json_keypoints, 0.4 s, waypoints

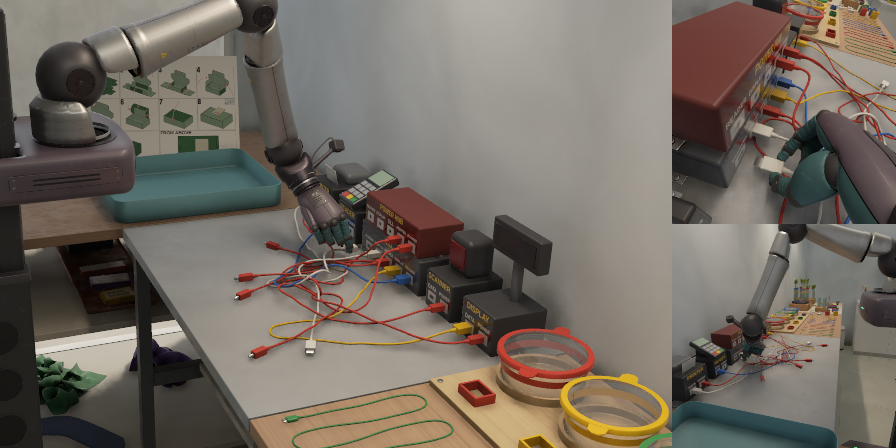R 603 25 34, 42 -3 -91, -6 -100 0, 6, tips 15 32 124, 16 61 125, 7 45 63, -10 43 56, -22 42 52. Base. Camera -230 -1652 799, 41 84 -36, 91 -42 4
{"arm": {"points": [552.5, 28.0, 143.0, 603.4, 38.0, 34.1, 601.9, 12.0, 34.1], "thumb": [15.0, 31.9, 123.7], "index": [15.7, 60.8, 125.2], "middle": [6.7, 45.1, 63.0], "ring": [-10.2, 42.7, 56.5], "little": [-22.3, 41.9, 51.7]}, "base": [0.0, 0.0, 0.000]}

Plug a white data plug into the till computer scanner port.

{"arm": {"points": [561.6, 30.0, 138.7, 618.8, 34.4, 32.8, 616.9, 14.5, 32.9], "thumb": [15.8, 37.7, 122.7], "index": [16.6, 54.4, 123.5], "middle": [6.7, 45.2, 63.1], "ring": [-10.3, 42.9, 56.2], "little": [-21.4, 41.5, 51.0]}}
